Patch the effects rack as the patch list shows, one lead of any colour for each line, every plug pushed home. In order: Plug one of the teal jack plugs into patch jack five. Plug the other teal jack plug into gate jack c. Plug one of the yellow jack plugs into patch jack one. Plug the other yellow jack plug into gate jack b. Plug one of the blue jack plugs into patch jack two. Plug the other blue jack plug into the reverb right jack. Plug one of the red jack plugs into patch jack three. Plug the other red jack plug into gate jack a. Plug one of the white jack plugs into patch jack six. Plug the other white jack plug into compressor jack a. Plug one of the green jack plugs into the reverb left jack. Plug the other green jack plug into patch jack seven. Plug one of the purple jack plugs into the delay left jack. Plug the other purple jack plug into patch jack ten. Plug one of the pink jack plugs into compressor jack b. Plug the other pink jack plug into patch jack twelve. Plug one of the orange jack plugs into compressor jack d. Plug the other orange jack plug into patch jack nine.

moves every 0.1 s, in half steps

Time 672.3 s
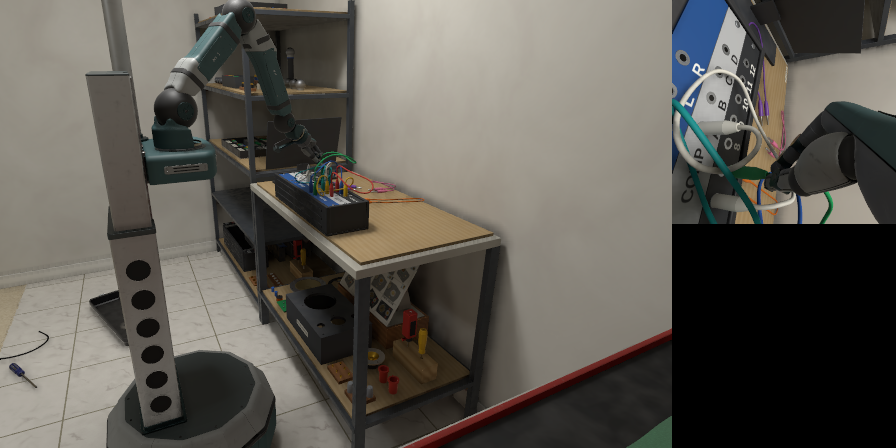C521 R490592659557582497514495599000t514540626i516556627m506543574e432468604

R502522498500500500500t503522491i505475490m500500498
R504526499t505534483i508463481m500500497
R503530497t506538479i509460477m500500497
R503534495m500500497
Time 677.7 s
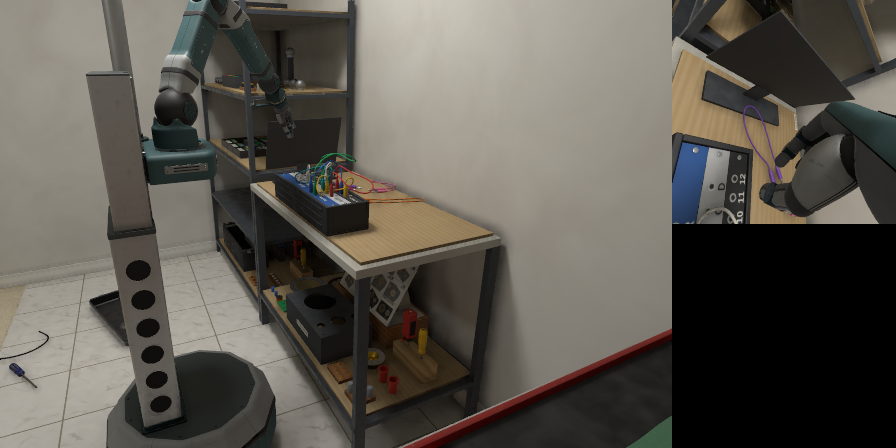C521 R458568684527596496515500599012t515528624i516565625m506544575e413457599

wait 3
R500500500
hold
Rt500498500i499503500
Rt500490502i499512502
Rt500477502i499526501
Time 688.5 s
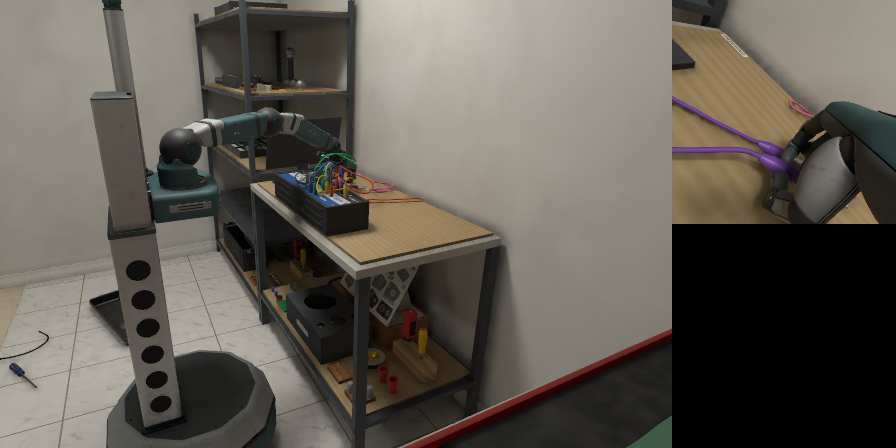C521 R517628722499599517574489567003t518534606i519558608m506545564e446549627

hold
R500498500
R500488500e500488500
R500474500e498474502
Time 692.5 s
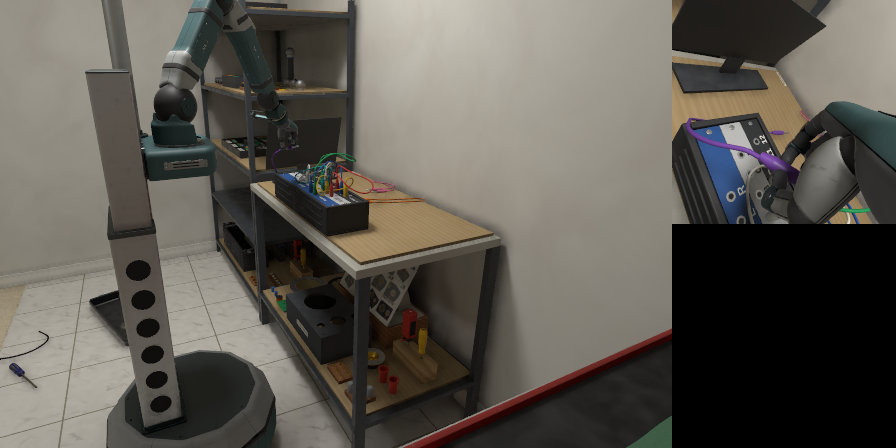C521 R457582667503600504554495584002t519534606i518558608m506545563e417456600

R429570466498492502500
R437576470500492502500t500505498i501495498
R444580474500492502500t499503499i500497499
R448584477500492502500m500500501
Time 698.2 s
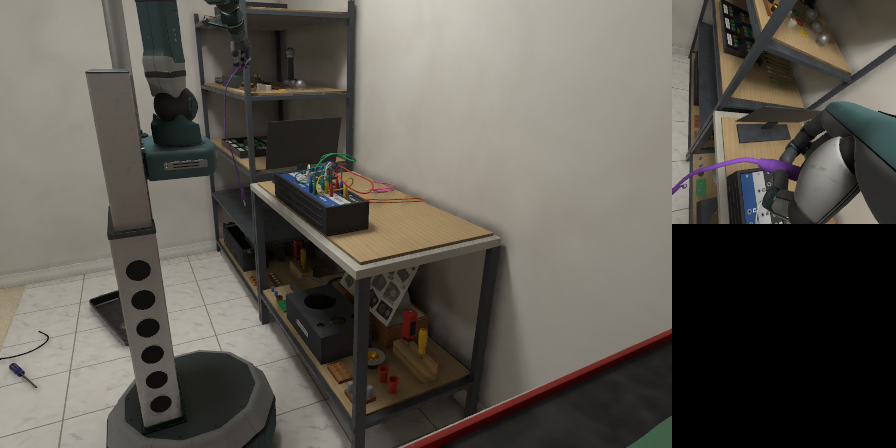C521 R419508663497600492529508595002t518534606i518558609m506545563e390444554

hold
hold
hold
hold
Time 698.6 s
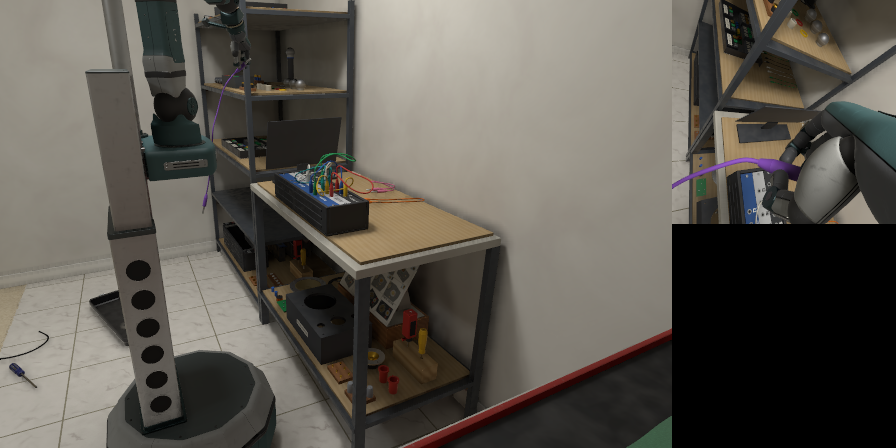C521 R419508663497600492529508595002t518534606i518558609m506545563e390444554

hold
hold
hold
hold
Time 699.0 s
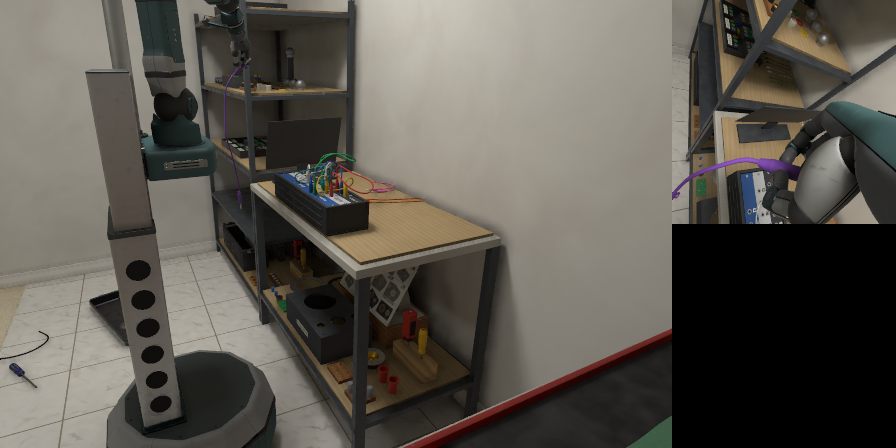C521 R419508663497600492529508595002t518534606i518558609m506545563e390444554

hold
hold
hold
hold
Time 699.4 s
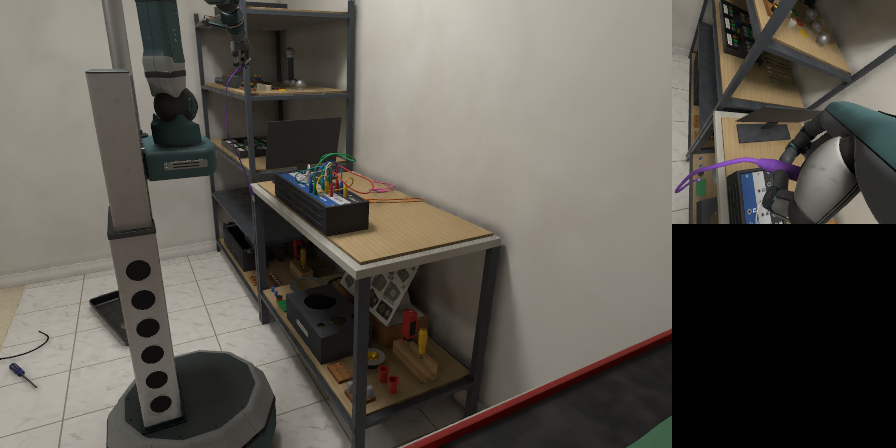C521 R419508663497600492529508595002t518534606i518558609m506545563e390444554

hold
Rt500507497i501493496
hold
hold
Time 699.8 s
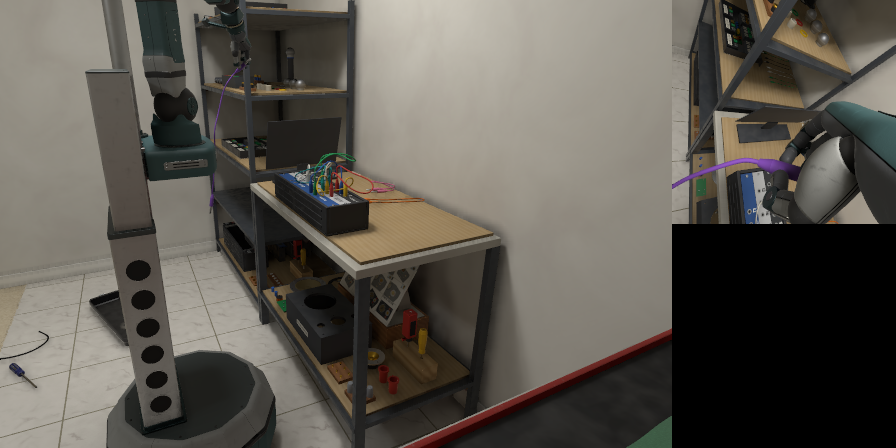C521 R419508663497600492529508595002t518534606i518558608m506545563e390444554

hold
hold
hold
hold
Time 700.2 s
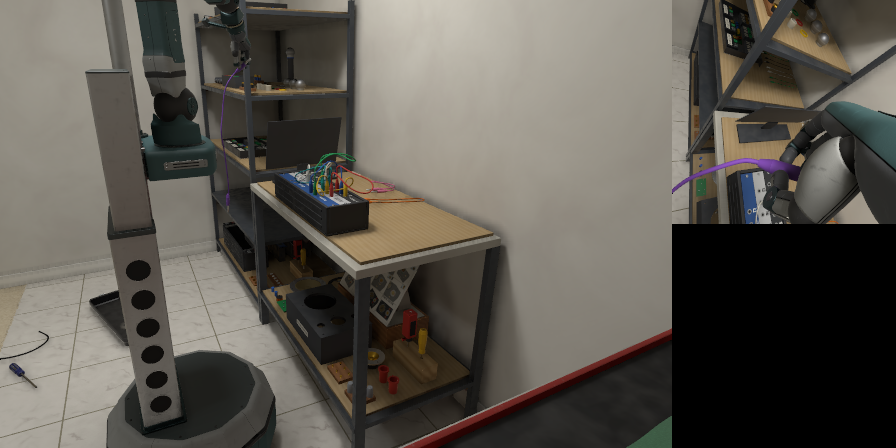C521 R419508663497600492529508595002t518534606i518558608m506545563e390444554

hold
hold
hold
hold
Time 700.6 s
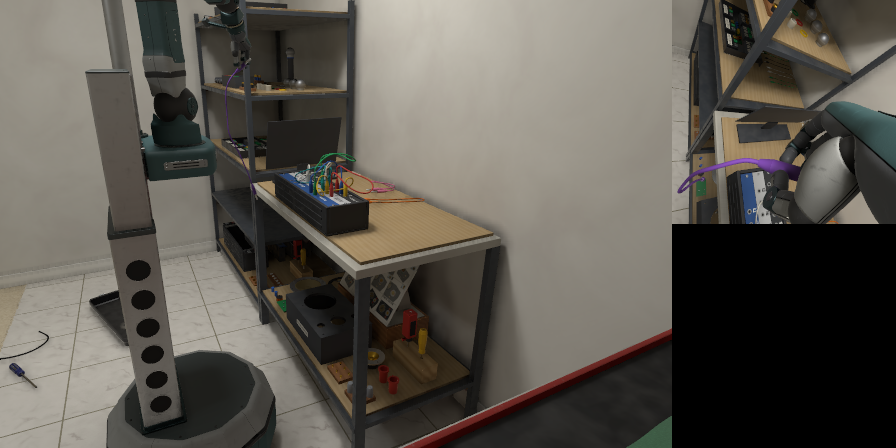C521 R419508663497600492529508595002t518534606i518558608m506545563e390444554

hold
hold
hold
hold
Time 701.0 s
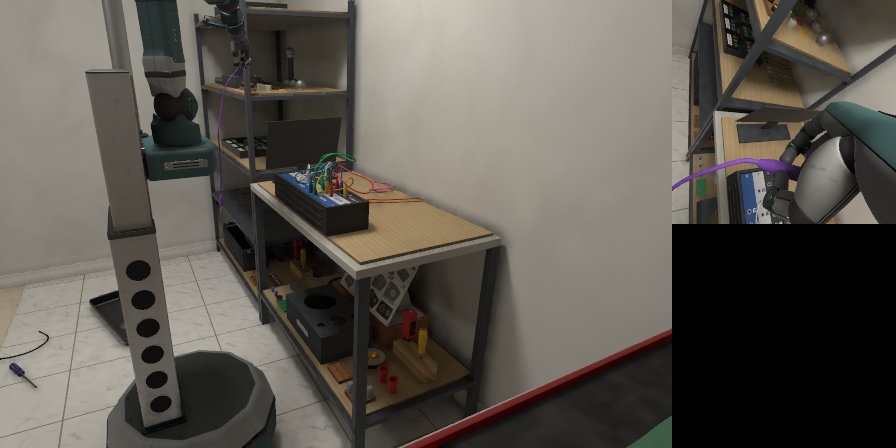C521 R419508663497600492529508595002t518534606i518558608m506545563e390444554

hold
hold
hold
hold
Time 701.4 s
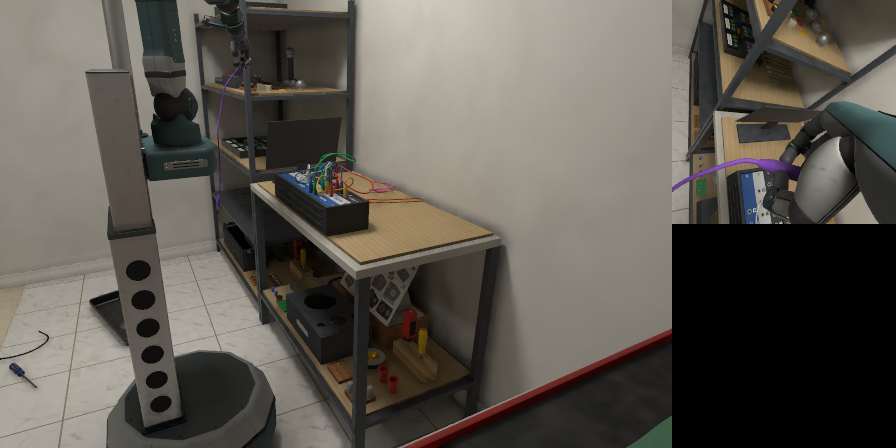C521 R419508663497600492529508595002t518534606i518558608m506545563e390444554

hold
hold
hold
hold
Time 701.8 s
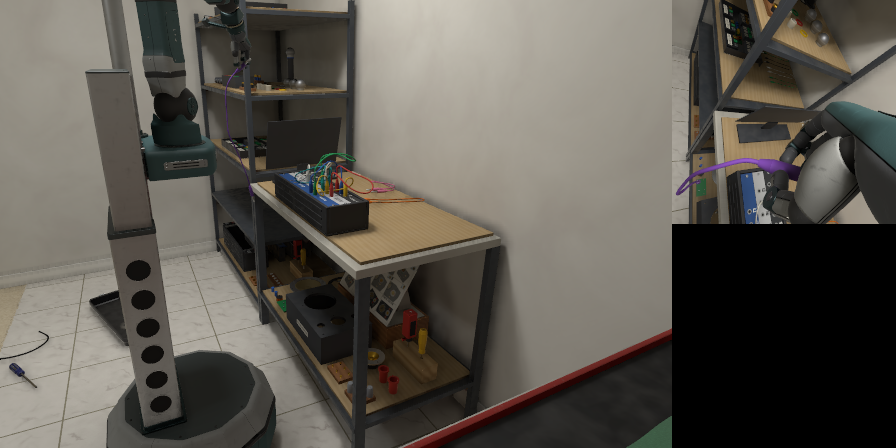C521 R419508663497600492529508595002t518534606i518558608m506545563e390444554

hold
hold
hold
hold
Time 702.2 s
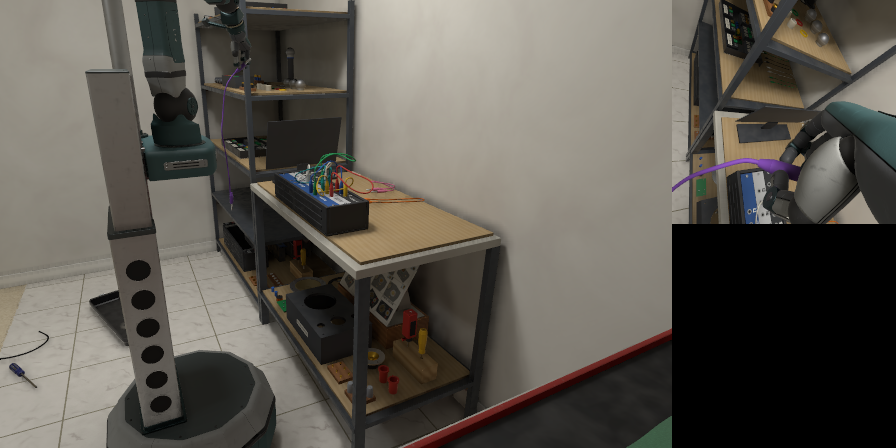C521 R419508663497600492529508595002t518534606i518558608m506545563e390444554

hold
hold
hold
hold
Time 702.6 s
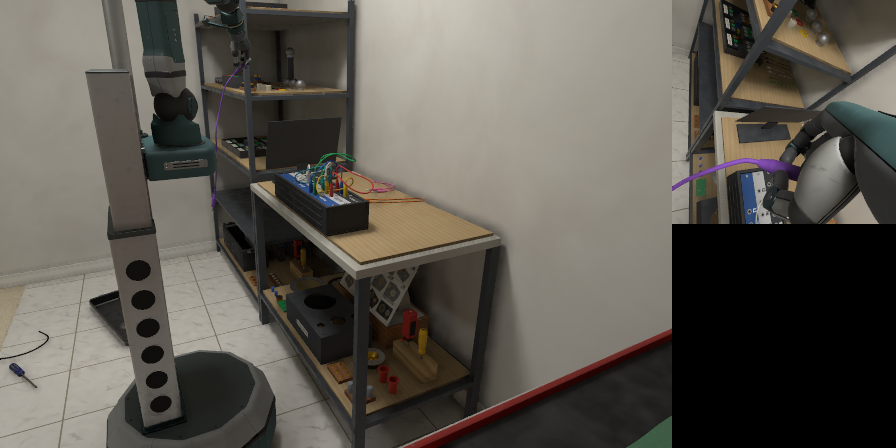C521 R419508663497600492529508595002t518534606i518558608m506545563e390444554

hold
hold
hold
hold
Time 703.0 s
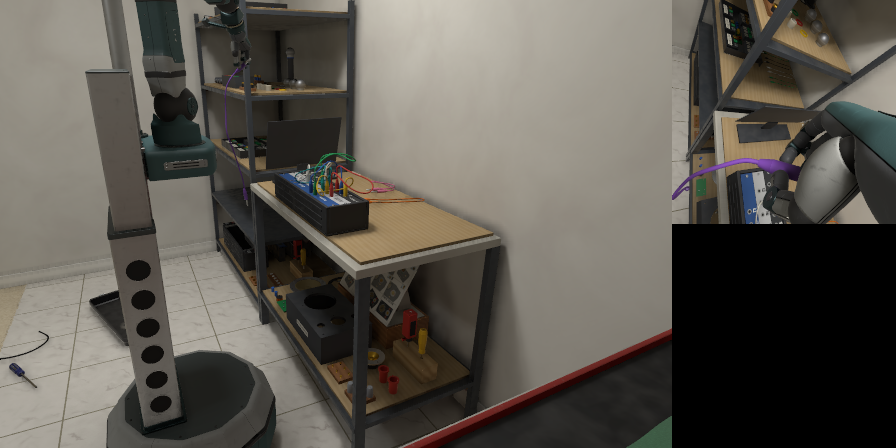C521 R419508663497600492529508595002t518534606i518558608m506545563e390444554

hold
R503534495504500499500
R504568489507502497500
R507588485509504498500
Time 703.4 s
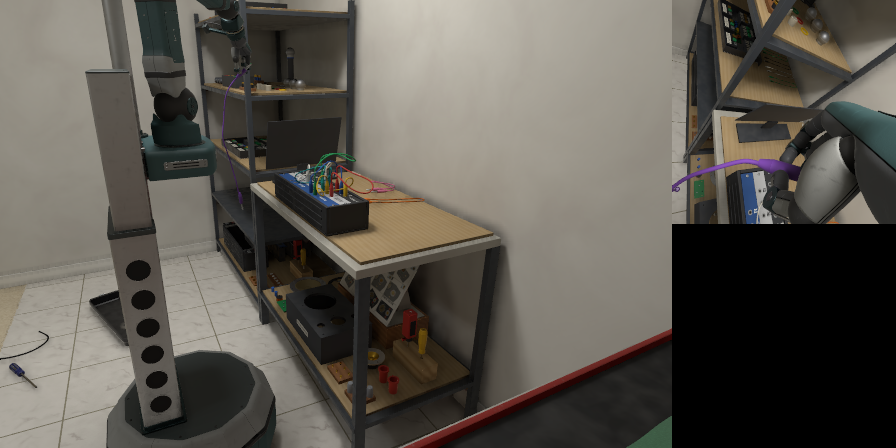C521 R419514662498600495529506595002t518534606i518558608m506545563e390444553

R507590485509504498500
R511594486509504498500t501506498
R517596489509504498500t501507497i502492495
R529598496507508497500
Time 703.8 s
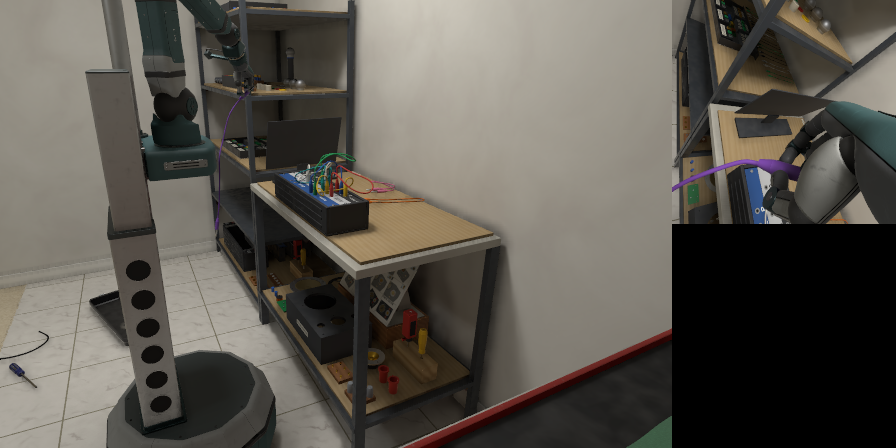C521 R422533660500600501532499595002t518534606i518558608m506545563e390444555

R542598505507510497500
R556592514504512499500
R565586522502514498500
R573578530500514498500
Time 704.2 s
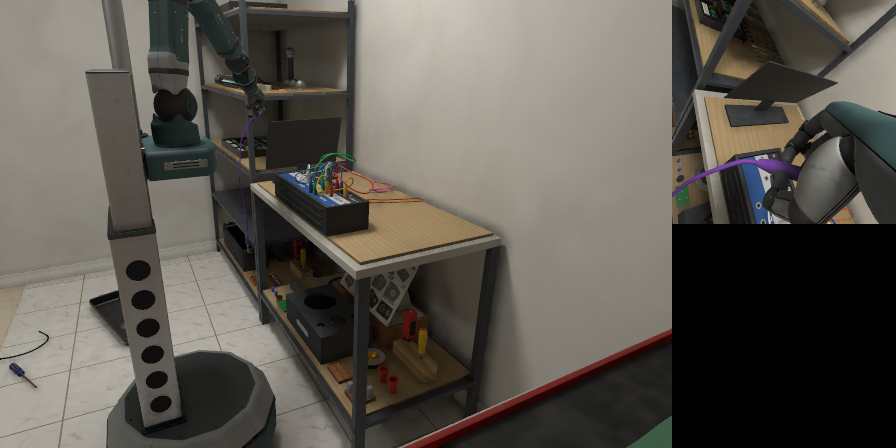C521 R432553663501600504540496592002t518534606i519558608m506545563e397444571

R581574534500514498500
R584568536500514498500
R586564537500514500500
R590558540500512500500
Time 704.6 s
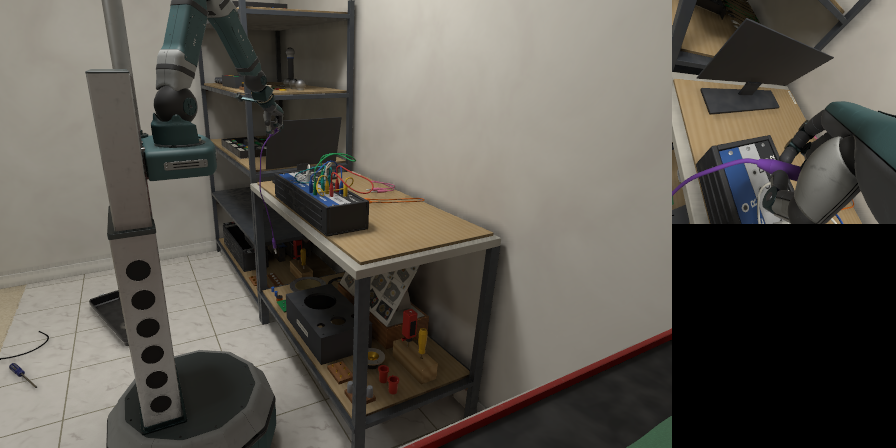C521 R448567670501600503549497587002t518534606i519558608m506545563e408450590

R591554542502512498500
R593550542502512498500
R595546543500512498500
R593546544500510500500
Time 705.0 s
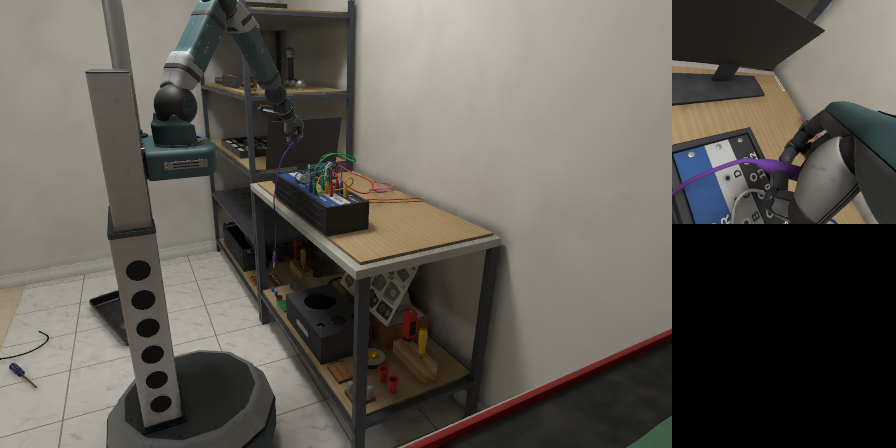C521 R466578679502600503556497583002t518534606i519558608m506545563e420460604

R591550544500510498500
R589554542502508498500
R585554541502508498500
R581556540500506498500
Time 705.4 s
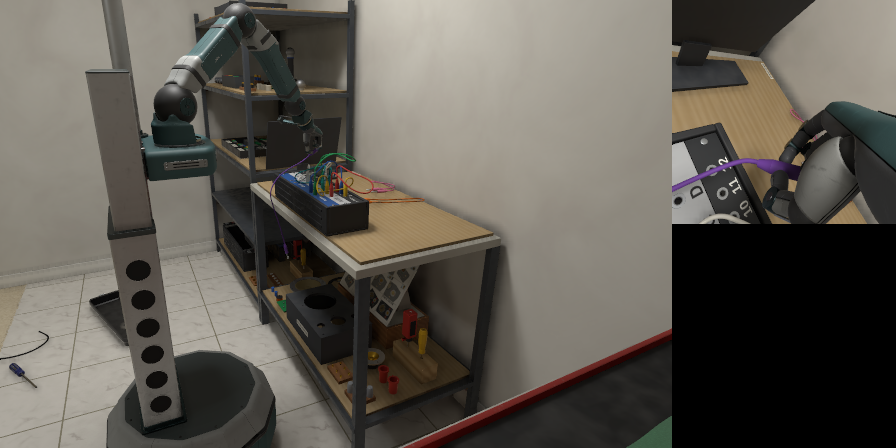C521 R483589688502600503561496579002t518534606i519558608m506545563e432473613

R578560537500506498500
R573560534500506500500
R569560533502506500500
R561562529502506498500
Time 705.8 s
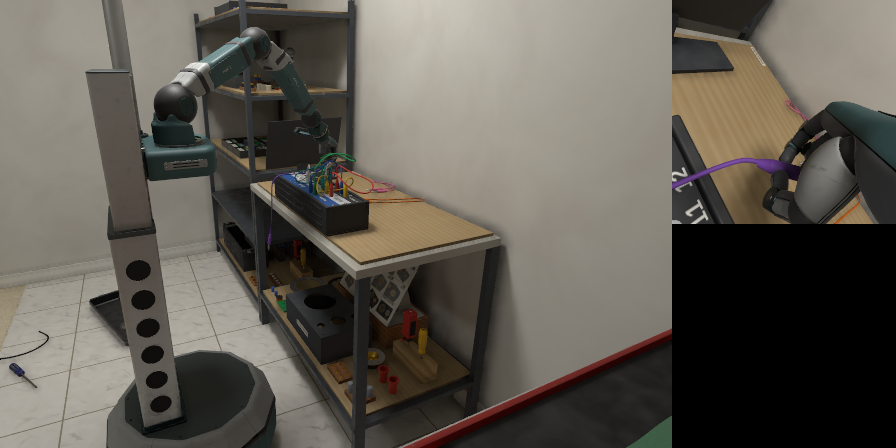C521 R498602695502600502564497577002t518534606i519558608m506545563e441489620

R552566525
R539568519
R526570512500502498500
R517568506
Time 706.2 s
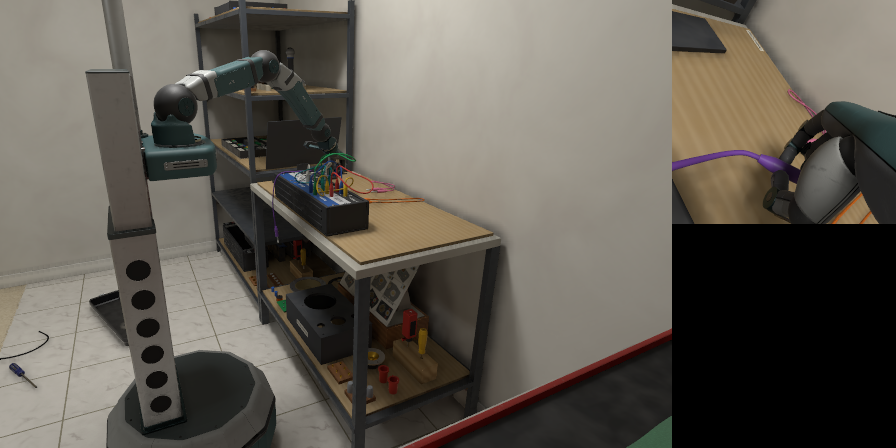C521 R506616699502600503565497576002t518534606i519557608m506545563e446505624

R512562503i501493497
R506556499
R502548498t502506498i500494497
R500530498
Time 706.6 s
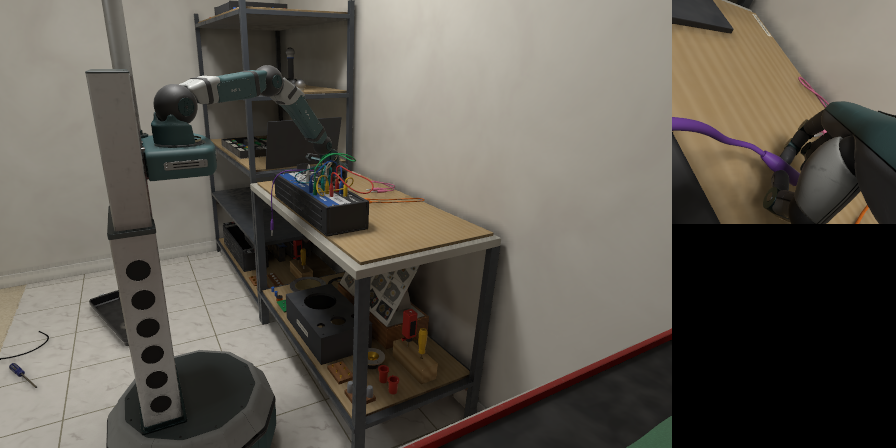C521 R507628700502600503566496575002t517534606i519558608m506545563e448516625

Rt502503499i500496498
Rt501503499i500497498m500500501
hold
hold
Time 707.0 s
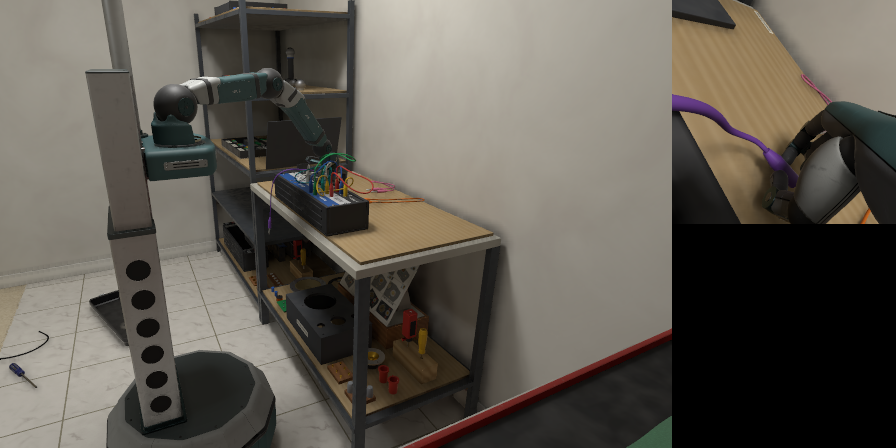C521 R507629700503600503566496575003t518534606i518558608m506545564e448517626

Ri501496498m500499501
hold
hold
hold
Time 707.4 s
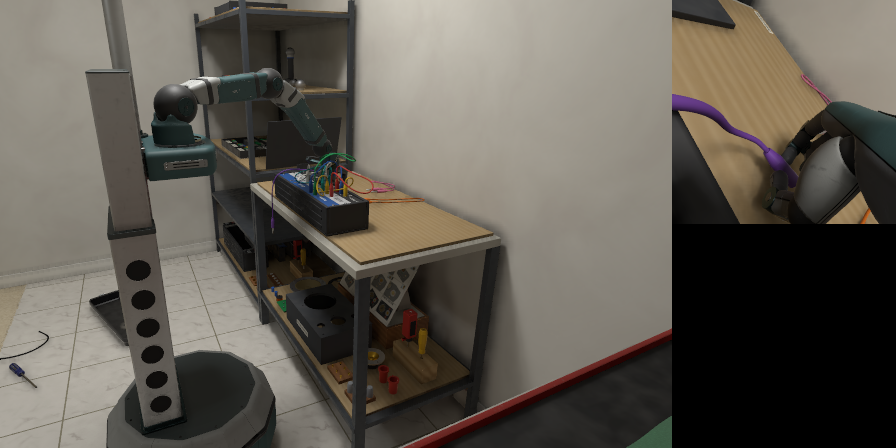C521 R507629700503600503566496575003t518534606i518558608m506544564e448517626

Rm500500501
Rt500501499i500498499
Rt500499500i500501500m500500499
Rt500497500i500502500m500500499
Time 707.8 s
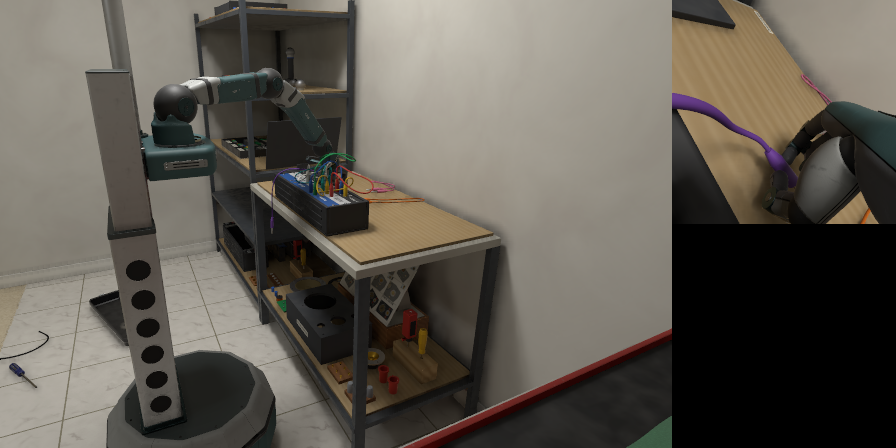C521 R507629700503600503566496575003t518533606i518559608m506544565e448517626

Rt500495501i500504500
Rt499489501i499511499m500500503
Rt499492501m500500506
Rt499496500i499507500m500499507
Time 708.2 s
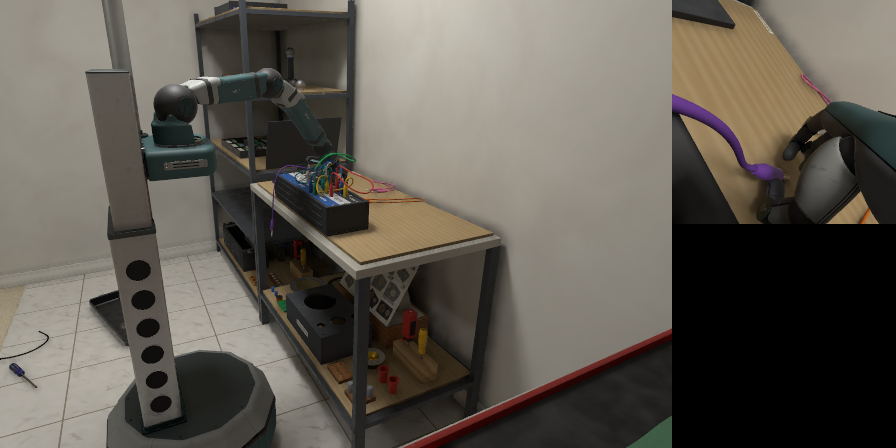C521 R508629700503600503566496575017t518524607i518568608m507544567e448517626

Ri499502500m500500506
Rt500501499m500500504
Rm500500503
hold
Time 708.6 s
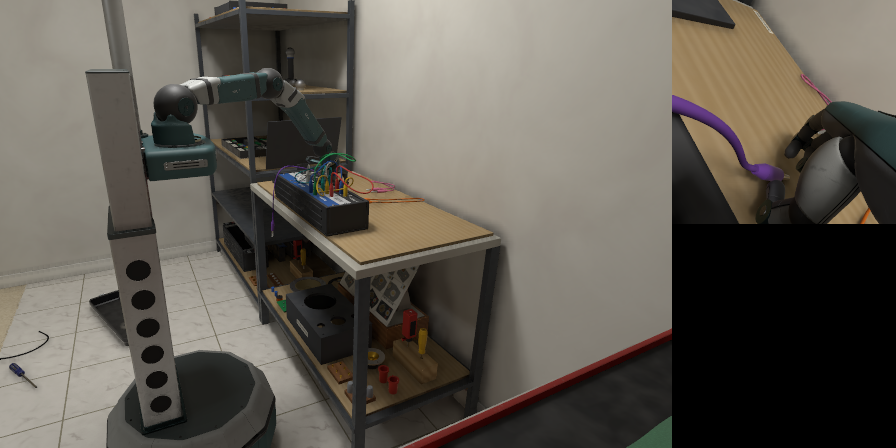C521 R508629700503600503566496575018t517524606i517570608m506543573e448517626

hold
hold
R500472500
R500442500
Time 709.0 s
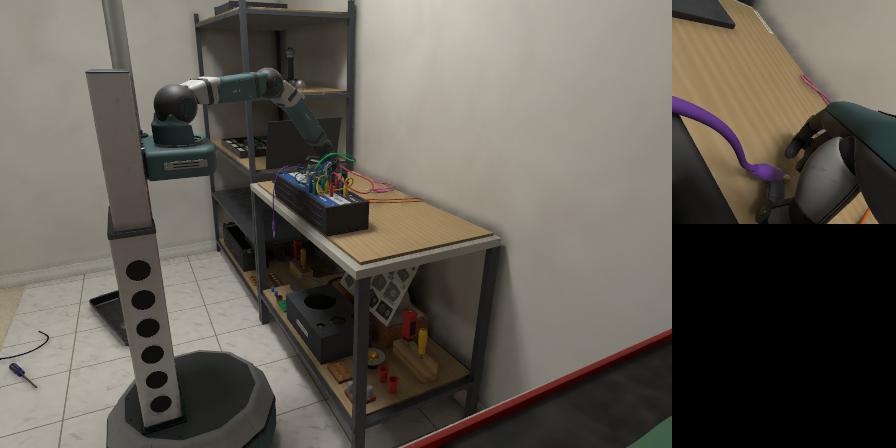C521 R507628700503600503566496575017t517524606i517570608m506543574e448516625

R498416502
R494412501
R489404502500498500500
R480398498498494498500
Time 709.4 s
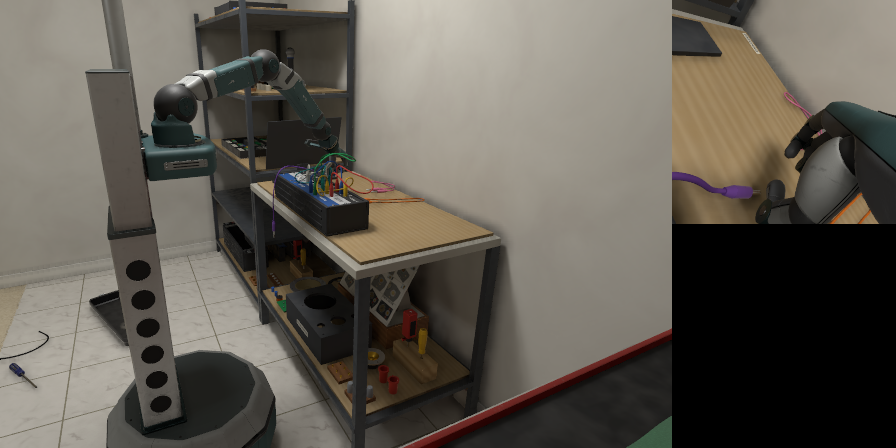C521 R506610700503600504565495576017t517524606i517570608m506543574e445501623

R461398490495486495500
R441404479491480492500
R424414473490474490500
R414420471488470487500
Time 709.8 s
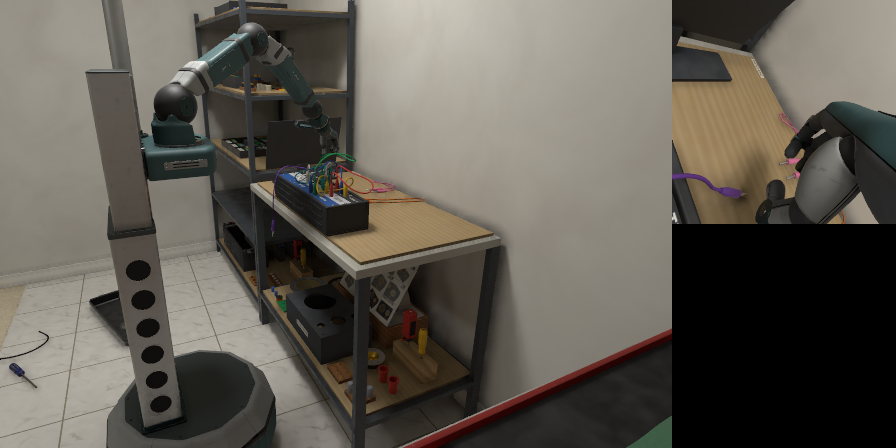C521 R496590696509600500555495584017t517524606i517570608m506543574e437481617

R405432467488468487500
R395446465488466487500
R387466464490466488500
R383480463490466488500
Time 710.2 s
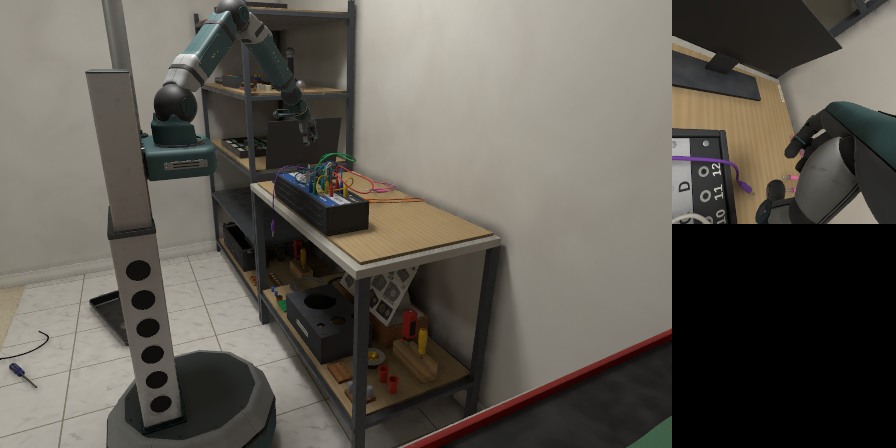C521 R476578689519598496534497594017t517524606i517570608m506543574e424466610

R381492464492466488500
R379498464492464488500
R379502464492464488500
R387504466494466491500
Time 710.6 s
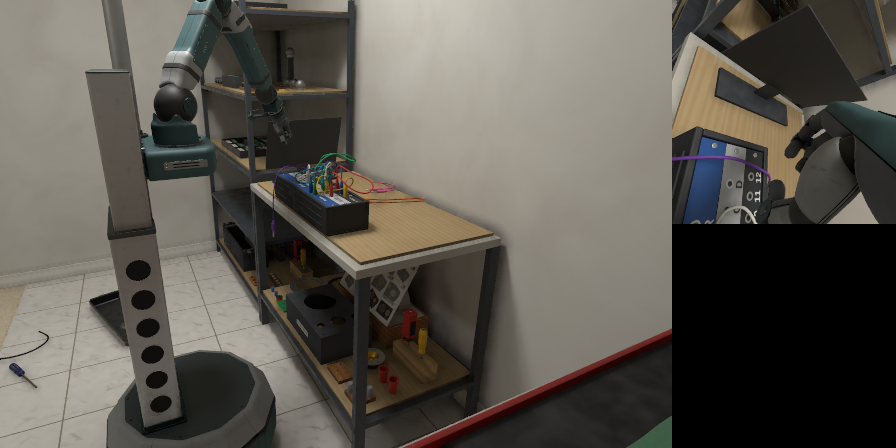C521 R453577681529596498509500600017t517524606i517570608m506543574e414457603

R425502480495478495500
R467502493
hold
R500502502500500500500
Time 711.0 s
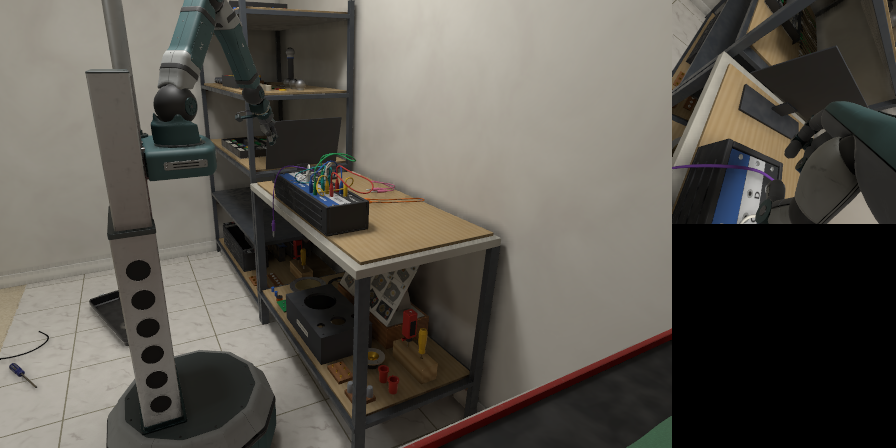C521 R444577678532595499500501600017t517524606i517570608m506543574e410455601

hold
hold
hold
Ri500500501
Rt500496506i499505508
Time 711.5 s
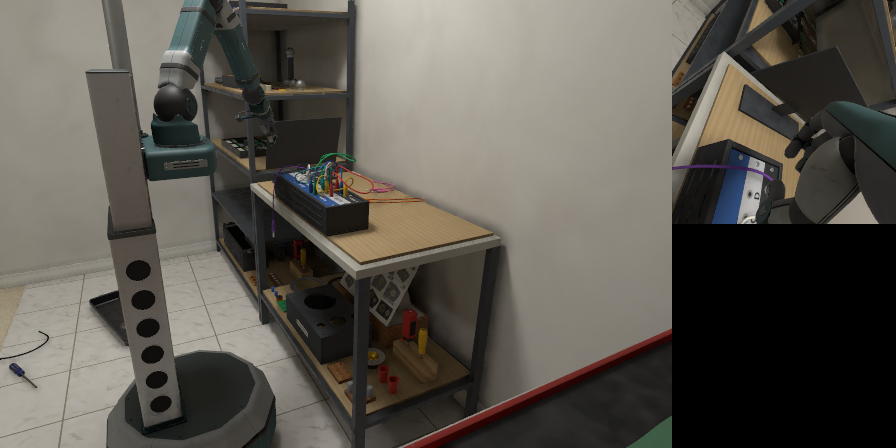C521 R444577678532595499500501600017t517524606i517570608m506543574e410455602

Rt501486515i498517516
Rt499473517i498529515
Rt500469511i500528507
Rt500477503
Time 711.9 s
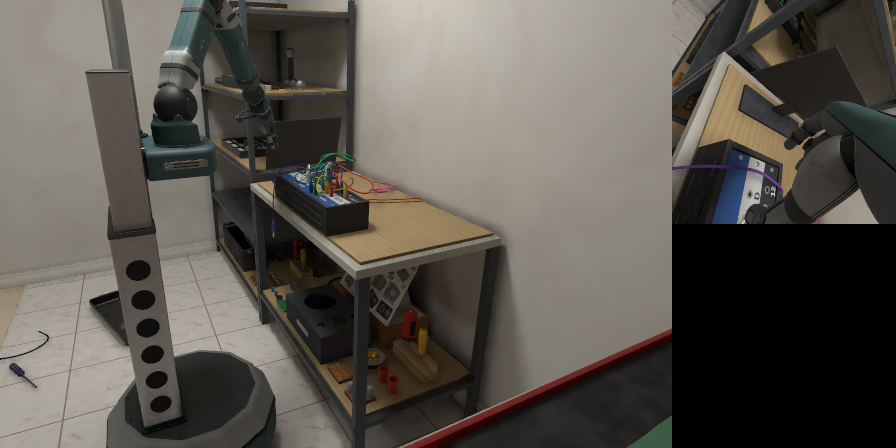C521 R444577678532595499500501600056t517500624i514598625m506543574e410455602

Rt498489499i501507499
Rt498496499
hold
hold
R477522493497492497500t500511501i500493502
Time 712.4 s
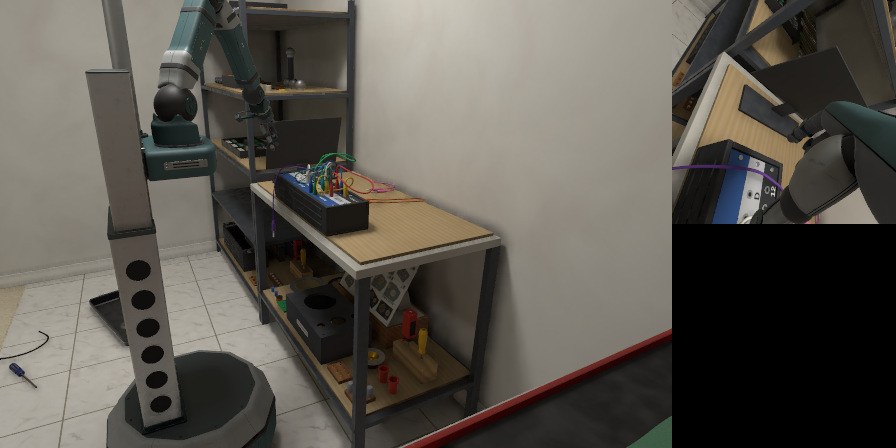C521 R444577678532595499500501600071t516488623i515606624m506543574e410455602

R456546485493484496500i500489501
R445558482493480494500t500514501i500487501
R445560482493478494500t500512500i500488500
R448562483493480494500t500512500i500488500
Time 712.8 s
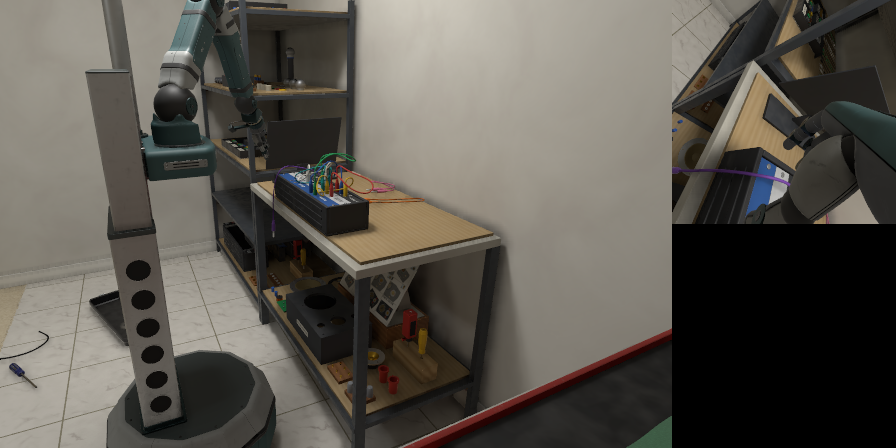C521 R434588675536593499487506599049t516503625i515591625m506543574e409458607

R452564486495480495500t500512500i500487500
R459568489497482493500t500512500i500488500
R467572493499484494500t500511500i500488500
R476576497499488496500t500509500i500488500
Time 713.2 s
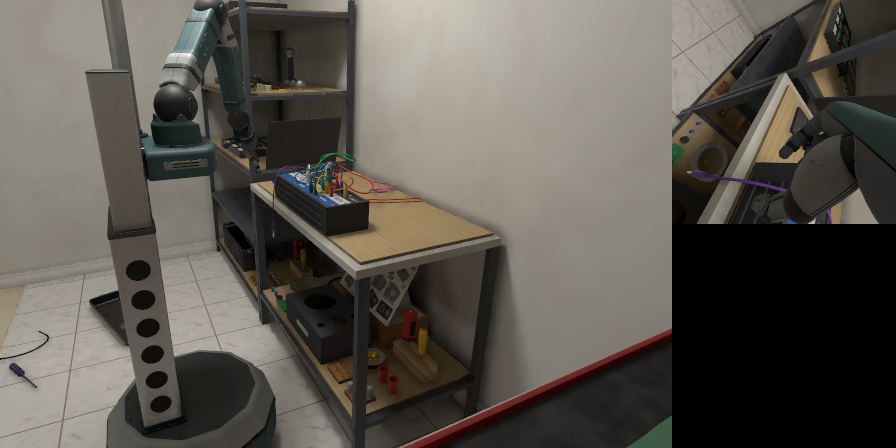C521 R426601672540592501475510596028t516517625i515576625m506543574e408466617

R482576500501490496500t500509500i500490500
R485574501501490494500t500508500i500495500
R486574499503490495500t500503500i500497500
R489574502503492495500
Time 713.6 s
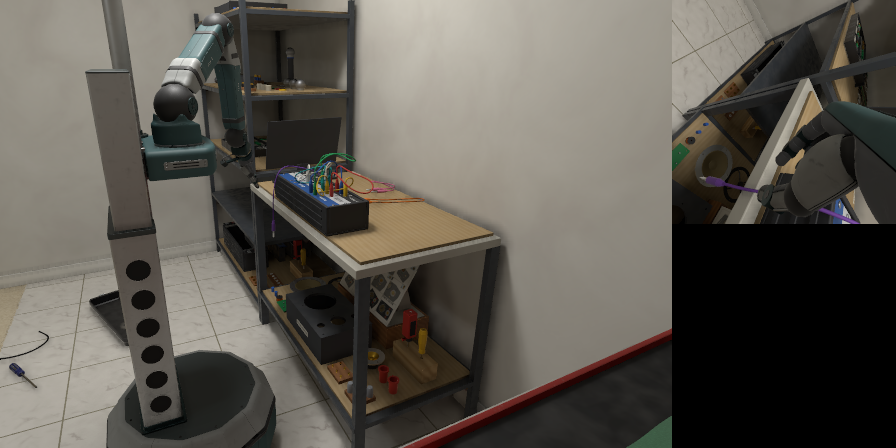C521 R423617673543590505468510594014t516526625i516567626m507543574e409478629

R493572503505494495500t500504499i500494499m500500499
R497568505507496495500t500501500i500499500m499500500
R499566506509496496500t499502500
R503564507511496494500m500500501
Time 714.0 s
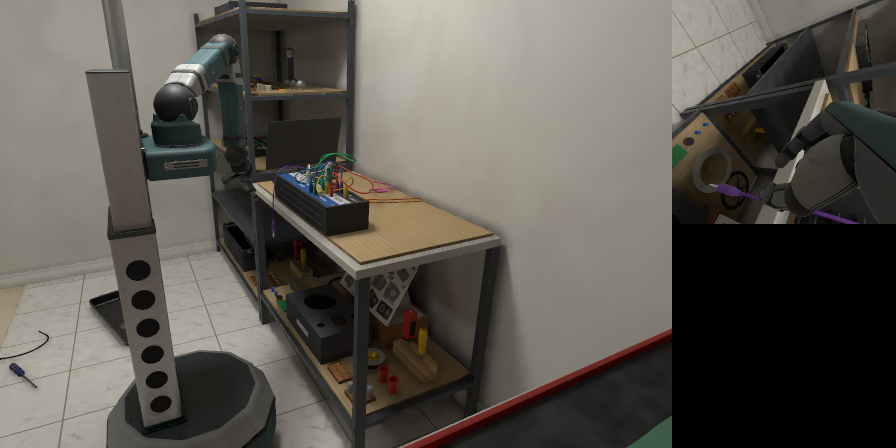C521 R423631674546588510465507593012t516527624i516565625m506543574e411493637

R505562507511498494500
R507558508511498494500i499501500
R507556506511498494500
R505554505511500496500
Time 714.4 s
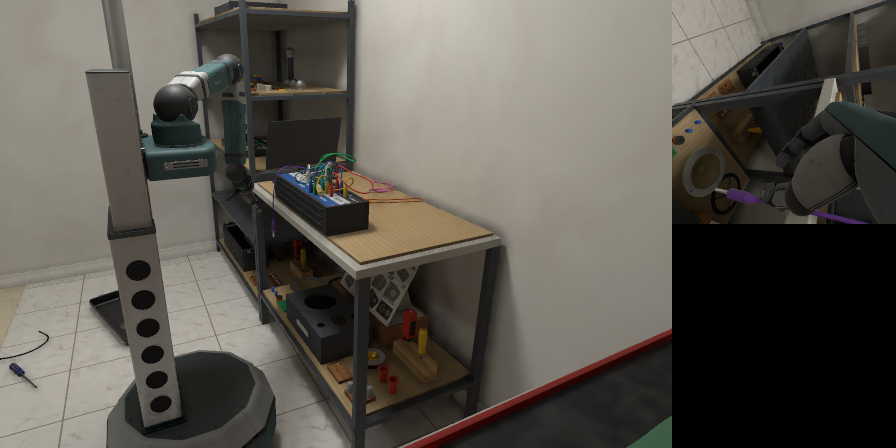C521 R424644676549585518464501593012t515528625i515566625m506543575e412508642

R505548505509500496500
R503530505507500497500
hold
hold
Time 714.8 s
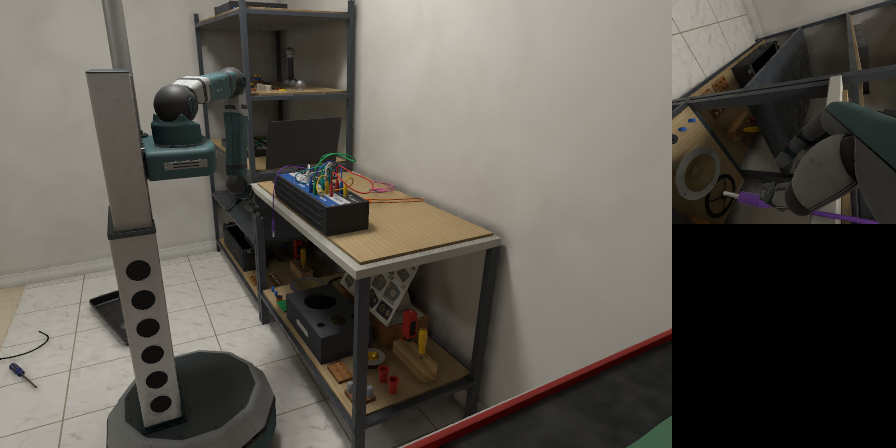C521 R425650677550584522464497593012t515528625i515566625m506543575e413517644

hold
hold
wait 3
R517516508496502499500
R536532514494506501500
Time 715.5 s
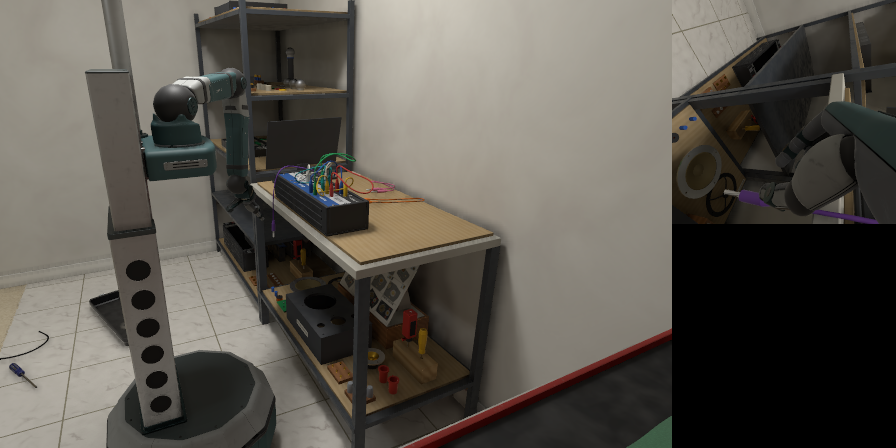C521 R427652678551584520465499594012t515528625i515566625m506543575e414517644

R546538516494508501500
R542536513496508501500
R536530512498506500500
R531526509500506500500
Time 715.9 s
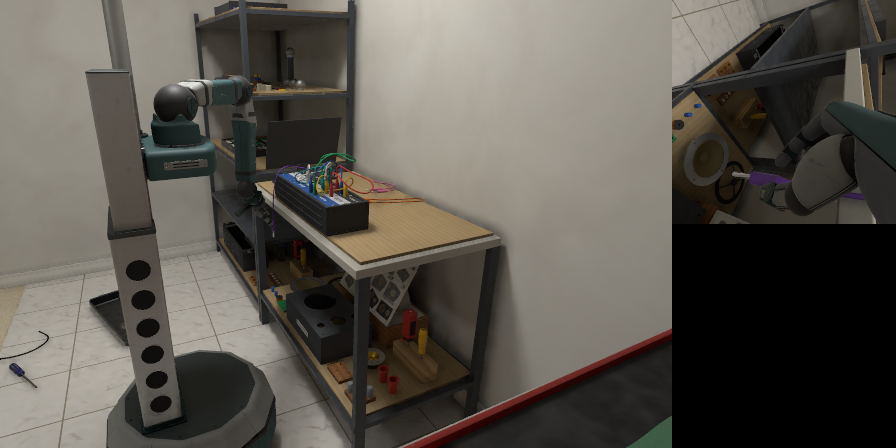C521 R435659680552584515470501595012t515528625i515566625m506543575e419524643

R520516504
hold
hold
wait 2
Rt500506500i500495500
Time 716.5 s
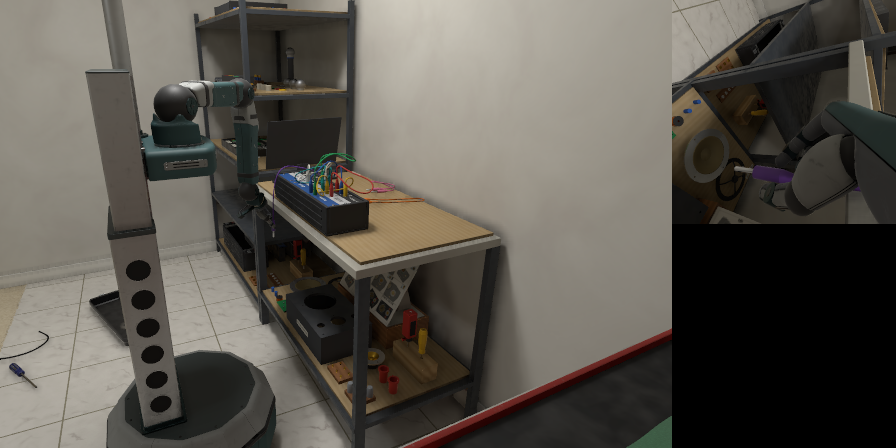C521 R437661681552584515471501596012t515528625i515566625m506543575e420526643

hold
Rt500506500i500494500
Rt500505500i501494500
Rt500505500i501494500
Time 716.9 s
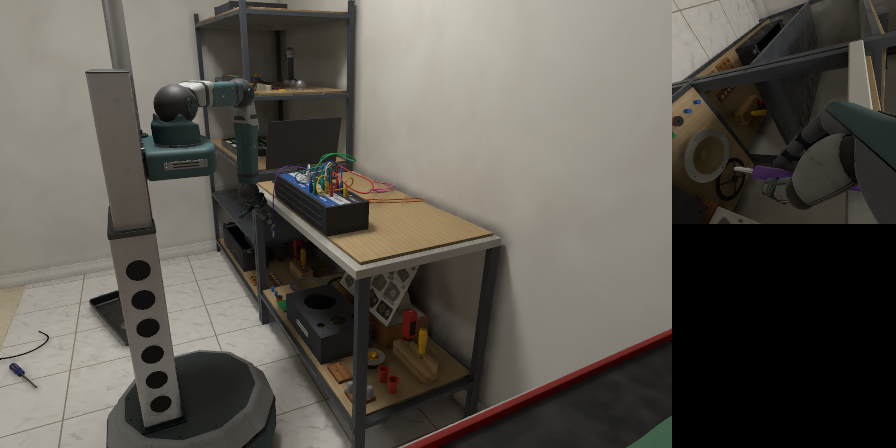C521 R437661681552584515471501596003t515534625i515561626m506543575e420526643

Rt501504499i501495499
Rt501513495i502487495m500500497
Rt502521491i503480491
Rt503524490i504478490m500500497
